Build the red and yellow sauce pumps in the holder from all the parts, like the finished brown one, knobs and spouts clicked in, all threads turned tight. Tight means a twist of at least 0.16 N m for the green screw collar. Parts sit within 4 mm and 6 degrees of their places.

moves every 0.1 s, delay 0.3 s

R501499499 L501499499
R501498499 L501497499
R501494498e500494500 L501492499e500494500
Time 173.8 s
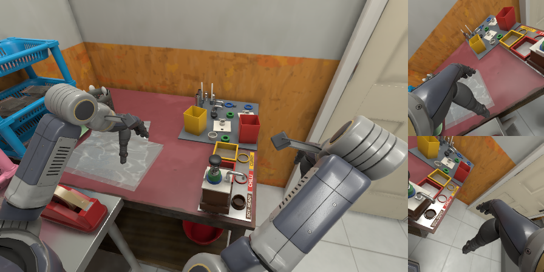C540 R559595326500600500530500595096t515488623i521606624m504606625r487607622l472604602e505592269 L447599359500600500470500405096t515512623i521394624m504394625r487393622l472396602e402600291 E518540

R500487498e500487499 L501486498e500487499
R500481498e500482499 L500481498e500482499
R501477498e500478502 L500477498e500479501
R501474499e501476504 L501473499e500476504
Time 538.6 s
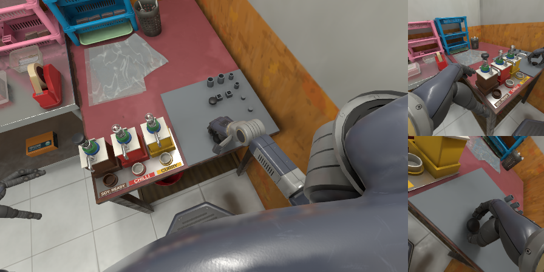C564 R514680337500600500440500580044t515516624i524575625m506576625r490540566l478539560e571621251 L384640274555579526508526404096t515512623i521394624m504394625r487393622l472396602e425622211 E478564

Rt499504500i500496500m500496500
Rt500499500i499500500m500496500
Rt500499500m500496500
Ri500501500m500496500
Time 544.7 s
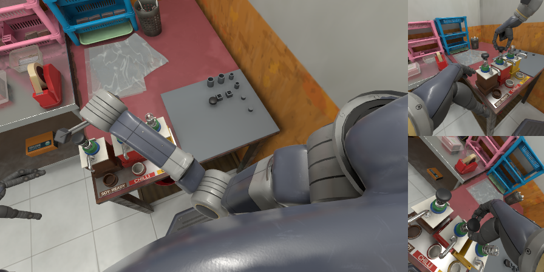C564 R429633326500600501439499579030t515522624i524568625m506568625r490543556l478542551e507616270 L384640273555579526508526404096t515512623i521394624m504394625r487393622l472396602e426622211 E478564

R502500499
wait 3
Rt500507499i500496500m500496499
Rt500501500i500499500m500499500
R501499499t500499500i500502500m500502500
R501497499t500498500i500503500m500503500
R501493500t500497500i500504500m500504500
R501488500t500494500i500507500m500508500r500499502l500499501
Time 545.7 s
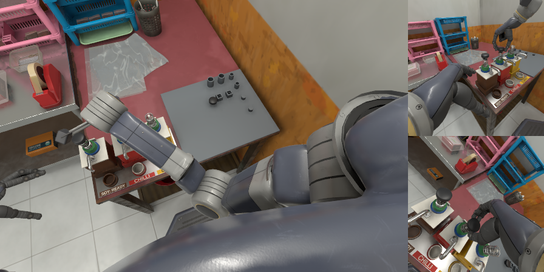C564 R429634326500600501439499579032t515521624i524569626m506568625r490543556l478542551e507616270 L384640274555579526508526404096t515512623i521394624m504394625r487393622l472396602e426622211 E478564

R501487499t500496500r500498506l501497503
R501489499r500499504l500499504
R502494500r500499503l500499503e496497497
R502497500r500499505l500499506
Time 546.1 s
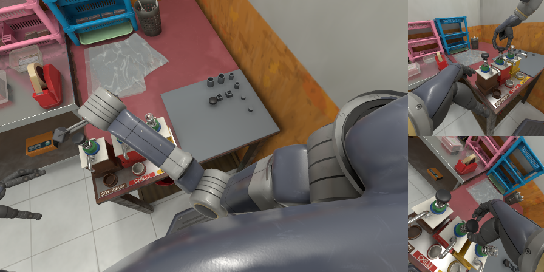C564 R429631326500600501439500579040t515518624i524573626m506573625r490542556l478542551e506616270 L384640273555579526508526404096t515512623i521394624m504394625r487393622l472396602e426622211 E478564

R501499499r500499505
hold
Rr500500502
hold
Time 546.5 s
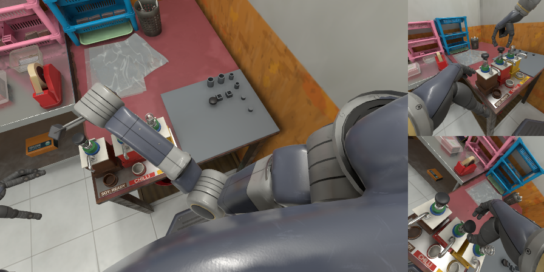C564 R429629326500600501439500579046t515516624i524577626m506577625r490540561l478540556e504615269 L384640273555579526508526404096t515512623i521394624m504394625r487393622l472396602e426622211 E478564

R502499500t500505500i500495500m500495500l501500500
R503498499
R503498499499500501500t500505500i500494500m500495500
Rt500504500i500494500m500495500
Rt500504500i500494500m500495500
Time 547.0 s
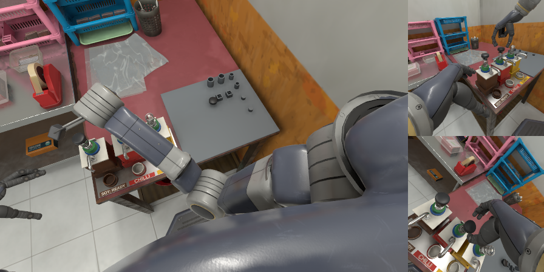C564 R429629326500600501439499579045t515516624i524577626m506577625r490540566l478539559e504615269 L384640273555579526508526404096t515512623i521394624m504394625r487393622l472396602e426622211 E478564

Rt500504500i500494500m500495500
Rt500504500i500494500m500495500
Rt500505500i500494500m500495500
Rt500505500i500494500m500495500
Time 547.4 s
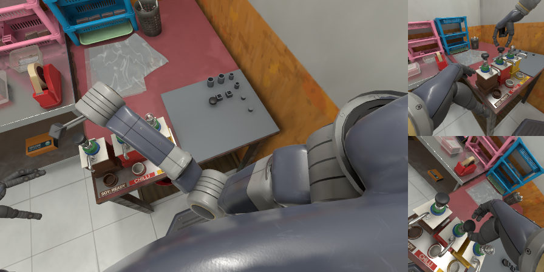C564 R430628326500600500439500579032t515522624i524569626m506570625r490540566l479539559e505615269 L384640273555579526508526404096t515512623i521394624m504394625r487393622l472396602e426622211 E478564

Rt500505500i500494500m500495500
Rt500505500i500494500m500495500
Rt500505500i500494500m500495500
Rt500505500i500494500m500495500
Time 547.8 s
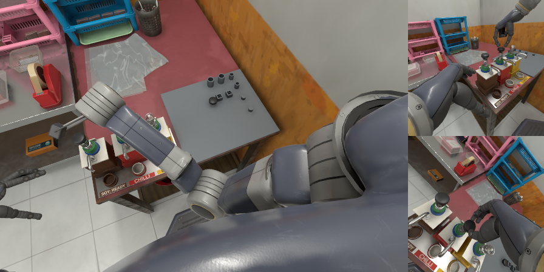C564 R430628326500600500439500579020t515527625i524561626m506564625r490540566l479539559e505615269 L384640273555579526508526404096t515512623i521394624m504394625r487393622l472396602e426622211 E478564

Rt500505500i500494500m500495500
R501500499t499505500m500494500
R501501499t499505500m500494500
R501503500t500505500
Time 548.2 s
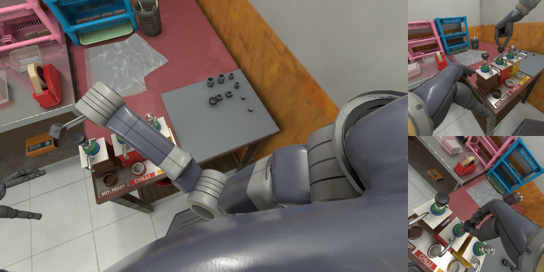C564 R430628326500600500439500579008t516533625i524555626m506558626r490540566l479539559e505615269 L384640273555579526508526404096t515512623i521394624m504394625r487393622l472396602e426622211 E478564

R502504500t500506500
R502505499t500504499i499498499m500498499
R501508499t500505498i499497499m500497498r500500499l500500499
R501511499t501507497i499496498m500496498r500501498l500501498
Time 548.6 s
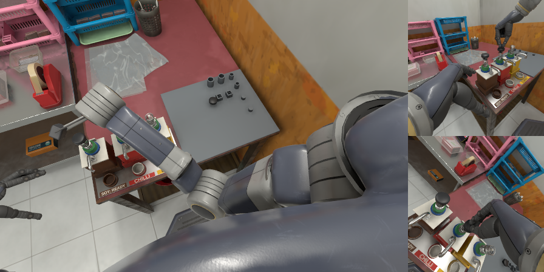C564 R429629326500600500439500579000t515539625i524550626m506551626r490540566l479539559e505615269 L384640273555579526508526404096t515512623i521394624m504394625r487393622l472396602e426622211 E478564

R502513500t501511496i499495498m499495498r500500497l501500497
R503514500t501512496m499495498r500500497l501500497
R503514500499500498500t501511496r500500497l501500498
Ri498496498r500500497l500500498
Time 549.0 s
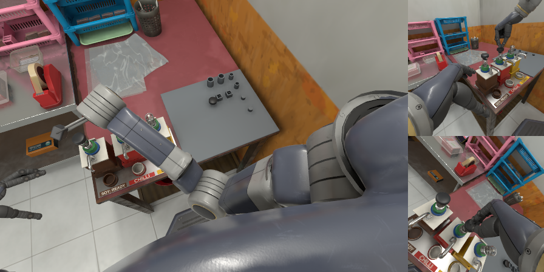C564 R429630326499600501439499579000t515541624i524549625m507550625r490540565l479539558e505615270 L384640274555579526508526404096t515512623i521394624m504394625r487393622l472396602e425622211 E478564

hold
Rr500500497l500500498
hold
R503513500r500501497l500501498
